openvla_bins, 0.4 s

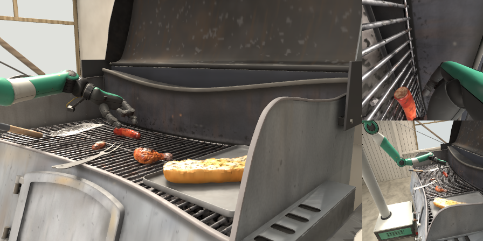R -208 7 1260, 60 68 -41, 68 -17 71, 34, tips 21 20 153, 21 95 155, 8 54 93. Camera 396, 0 -98 -19

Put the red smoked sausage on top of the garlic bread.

131 150 129 128 127 128 71 128 128 128 128 128 128 128 128 128
